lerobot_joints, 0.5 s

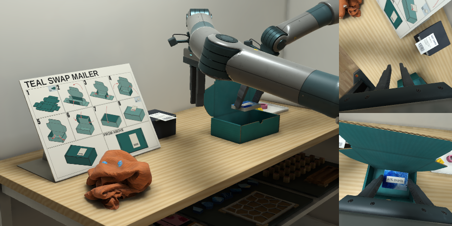R joints 123 23 -120 103 -88 67 -95, 677 -112 114, 40 -7 -91, -15 -99 1, 88. L joints 106 24 -91 73 -77 99 -69, 704 157 161, 0 0 -100, 88 -47 0, 30. Torso joints 530. Base. Camera -263 1480 554, 61 -75 -26, -77 -63 1
{"right_j1.pos": 123.4, "right_j2.pos": 22.9, "right_j3.pos": -119.9, "right_j4.pos": 103.4, "right_j5.pos": -87.8, "right_j6.pos": 66.5, "right_j7.pos": -94.6, "right_grip.pos": 69, "left_j1.pos": 106.5, "left_j2.pos": 24.4, "left_j3.pos": -91.1, "left_j4.pos": 72.6, "left_j5.pos": -77.5, "left_j6.pos": 99.5, "left_j7.pos": -69.2, "left_grip.pos": 23, "t1.pos": 529.6, "forward.pos": 0.0, "left.pos": 0.0, "turn_left.pos": 0.0}

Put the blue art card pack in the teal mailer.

{"right_j1.pos": 121.4, "right_j2.pos": 18.4, "right_j3.pos": -119.3, "right_j4.pos": 98.9, "right_j5.pos": -87.6, "right_j6.pos": 65.9, "right_j7.pos": -94.1, "right_grip.pos": 67, "left_j1.pos": 106.5, "left_j2.pos": 24.4, "left_j3.pos": -91.1, "left_j4.pos": 72.6, "left_j5.pos": -77.4, "left_j6.pos": 99.6, "left_j7.pos": -69.2, "left_grip.pos": 23, "t1.pos": 528.4, "forward.pos": 0.1, "left.pos": 0.1, "turn_left.pos": 0.0}
